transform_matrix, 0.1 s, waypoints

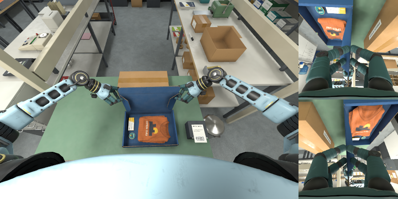R 446 -166 258, -6 64 -77, -100 -3 5, 0, tips 19 -11 126, 19 3 123, -19 11 127, -19 -10 126. L 435 169 258, -2 -64 -77, 100 3 -5, 0, tips 19 11 126, 19 -3 123, -19 -12 127, -19 10 126. Base. Head 0 60. Camera 121 0 803, 50 0 -87, 0 -100 0
right matrix: -0.008 -0.998 -0.059 0.446 -0.768 -0.032 0.640 -0.166 -0.641 0.050 -0.766 0.258; gripper: 0.000; thumb: 0.019 -0.011 0.126; index: 0.019 0.003 0.123; middle: -0.019 0.011 0.127; ring: -0.019 -0.010 0.126
left matrix: -0.053 0.998 -0.020 0.435 0.767 0.028 -0.641 0.169 -0.639 -0.049 -0.767 0.258; gripper: 0.000; thumb: 0.019 0.011 0.126; index: 0.019 -0.003 0.123; middle: -0.019 -0.012 0.127; ring: -0.019 0.010 0.126
base: 0.000 0.000 0.000
head: 0.000 1.050

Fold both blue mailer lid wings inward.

right matrix: -0.008 -0.998 -0.057 0.449 -0.767 -0.031 0.641 -0.152 -0.642 0.049 -0.765 0.258; gripper: 0.019; thumb: 0.019 -0.018 0.131; index: 0.019 0.014 0.131; middle: -0.019 0.017 0.131; ring: -0.019 -0.017 0.131
left matrix: -0.067 0.998 -0.020 0.439 0.773 0.039 -0.634 0.154 -0.631 -0.058 -0.773 0.257; gripper: 0.018; thumb: 0.019 0.018 0.130; index: 0.019 -0.014 0.130; middle: -0.019 -0.018 0.131; ring: -0.019 0.018 0.131
head: -0.002 1.049
